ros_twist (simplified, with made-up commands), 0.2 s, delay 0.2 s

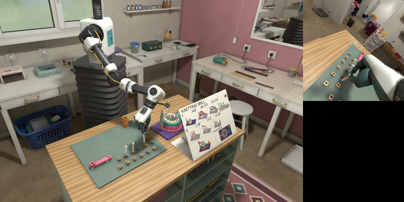R 481 -511 943, 0 0 -100, -47 -88 0, 0, tips 15 38 124, 17 53 126, 7 44 64, -10 41 57, -22 41 52. Base. Camera 753 -1387 1672, -22 83 -51, 96 27 2

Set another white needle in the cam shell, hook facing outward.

twist: {linear: {x: 0.117, y: 0.138, z: 0.087}, angular: {x: -0.04, y: 0.00, z: 1.02}}
gripper: {position: 0.000}
thumb: {thumb_x: 0.005, thumb_y: 0.003, thumb_z: 0.001}
index: {index_x: 0.000, index_y: 0.000, index_z: 0.000}
middle: {middle_x: 0.000, middle_y: 0.005, middle_z: -0.002}
ring: {ring_x: 0.000, ring_y: 0.005, ring_z: -0.005}
little: {little_x: -0.002, little_y: 0.005, little_z: -0.003}
cmd_vel: {linear: {x: 0.000, y: 0.000}, angular: {z: 0.00}}
